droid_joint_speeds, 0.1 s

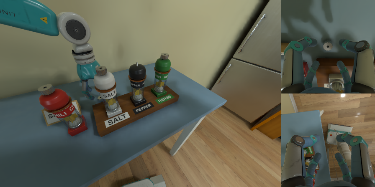R joints 77 110 -69 131 -71 85 76, 296 -414 1124, -1 0 -100, -80 59 1, 49, tips 0 -31 123, 32 0 123, 0 32 123, -32 0 123. L joints 79 26 -93 75 -92 67 37, 486 89 875, -1 0 -100, 88 -47 -1, 63, tips 0 38 123, 38 0 123, 0 -38 123, -38 0 123. Torso joints 525. Base. Head -13 42. Camera 158 -19 1126, 73 -16 -67, -22 -98 0

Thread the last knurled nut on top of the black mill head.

[0.00, 0.00, 0.00, 0.00, 0.00, 0.00, 0.00, 0.61, 0.000, 0.000, 0.000, 0.000, 0.000, 0.000, 0.000, 0.000, 0.000, 0.000, 0.000, 0.000, -0.15, -0.12, -0.06, -0.21, -0.08, -0.12, -0.08, 0.64, 0.000, 0.035, 0.001, 0.034, 0.000, 0.001, 0.000, -0.034, 0.001, -0.034, 0.000, 0.001, 0.000, 0.000, 0.000, 0.00, 0.00, 0.00]
